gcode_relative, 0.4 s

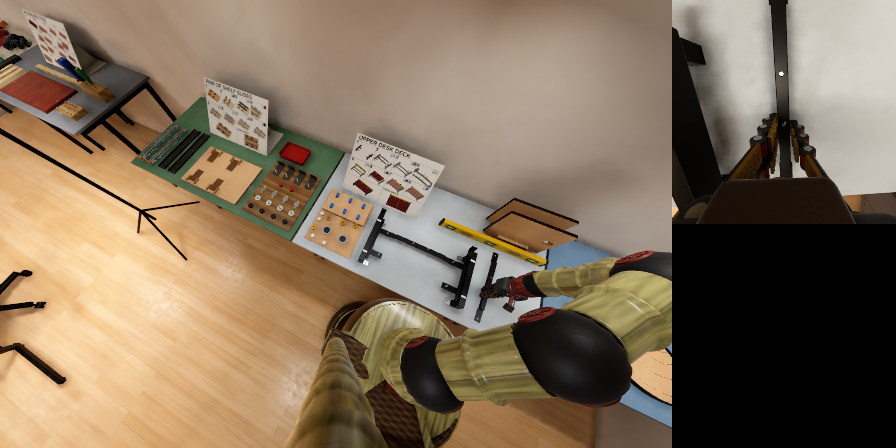R 431 -332 23, 0 0 -100, -5 -100 0, 17. Base. Camera 31 212 1057, 36 18 -92, 44 -90 0

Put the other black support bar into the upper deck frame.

G91 G1 X-0.3 Y-0.5 Z8.9 A0.0 B0.0 C0.0 S0.0
